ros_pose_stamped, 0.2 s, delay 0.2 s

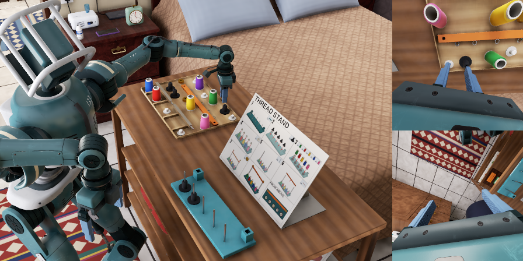R 414 -290 369, 0 0 -100, 0 100 0, 110. L 310 710 105, -1 -1 -100, -55 83 0, 35. Base. Camera 953 -899 1220, -35 72 -60, 90 43 0
right_pose: {position: {x: 0.4144, y: -0.2903, z: 0.3693}, orientation: {x: 0.000, y: 1.000, z: 0.000, w: 0.000}}
right_gripper: {position: 0.1100}
left_pose: {position: {x: 0.3102, y: 0.7098, z: 0.1047}, orientation: {x: 0.289, y: -0.957, z: 0.003, w: 0.004}}
left_gripper: {position: 0.0347}
base: {forward: 0.0000, left: 0.0000, turn_left: 0.000}

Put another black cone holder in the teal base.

right_pose: {position: {x: 0.4143, y: -0.2905, z: 0.3691}, orientation: {x: 0.000, y: 1.000, z: 0.000, w: 0.000}}
left_pose: {position: {x: 0.3030, y: 0.7431, z: 0.0867}, orientation: {x: 0.289, y: -0.957, z: -0.002, w: 0.005}}
